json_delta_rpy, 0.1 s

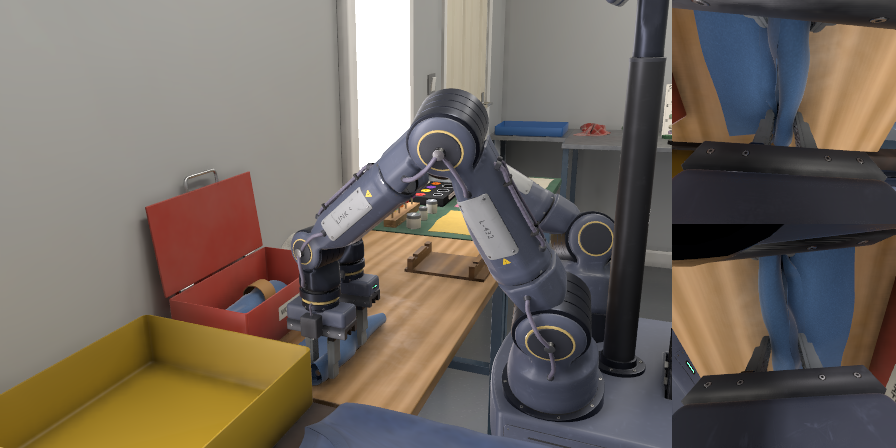R 426 159 27, -3 0 -100, 100 1 -3, 38. L 422 271 18, 0 0 -100, -100 0 0, 27. Camera -61 1112 560, 45 -85 -28, -89 -46 -4

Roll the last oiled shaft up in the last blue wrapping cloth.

{"right": {"position": {"x": -0.1, "y": -0.1, "z": -0.1}, "rotation": {"roll": 0.0, "pitch": 2.8, "yaw": 0.0}, "grip": 0.27}, "left": {"position": {"x": -1.0, "y": -0.2, "z": 0.3}}}
